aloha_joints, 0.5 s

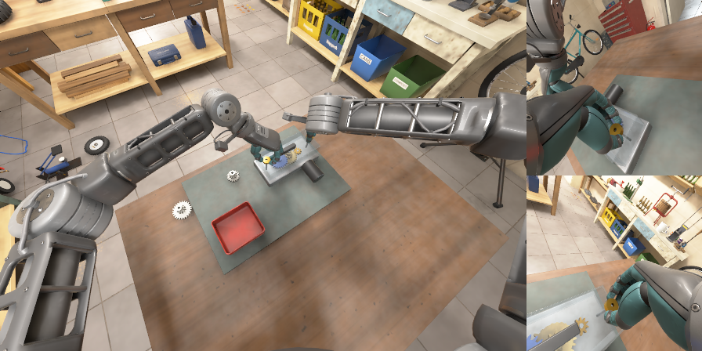R joints 114 41 -123 106 64 -73 101, 588 -220 108, 0 0 -100, 86 -52 0, 16, tips 15 30 124, 24 62 125, 6 61 124, -10 41 60. L joints 78 21 -78 83 102 -68 -40, 515 -57 110, -1 0 -100, 14 99 0, 16, tips 14 -32 123, 24 -63 125, 6 -63 125, -10 -40 60. Torso joints 374. Base. Head -8 64. Camera 222 -8 597, 44 -6 -90, -13 -99 0
[1.370, 0.361, -1.358, 1.457, 1.774, -1.182, -0.706, 0.17, 0.014, -0.032, 0.123, 0.024, -0.063, 0.125, 0.006, -0.063, 0.125, -0.010, -0.040, 0.060, 1.987, 0.717, -2.142, 1.849, 1.124, -1.280, 1.768, 0.17, 0.015, 0.030, 0.124, 0.024, 0.062, 0.125, 0.006, 0.061, 0.124, -0.010, 0.041, 0.060, 0.374, 0.000, 0.000, 0.000, -0.135, 1.112]

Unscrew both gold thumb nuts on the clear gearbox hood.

[1.426, 0.461, -1.470, 1.779, 1.171, -1.048, 0.492, 0.01, 0.016, -0.045, 0.119, 0.022, -0.055, 0.123, 0.006, -0.056, 0.122, -0.010, -0.042, 0.056, 2.006, 0.929, -2.172, 1.862, 1.292, -0.751, 0.800, 0.01, 0.015, 0.046, 0.120, 0.022, 0.051, 0.122, 0.005, 0.055, 0.122, -0.010, 0.042, 0.056, 0.374, 0.000, 0.000, 0.000, -0.135, 1.112]
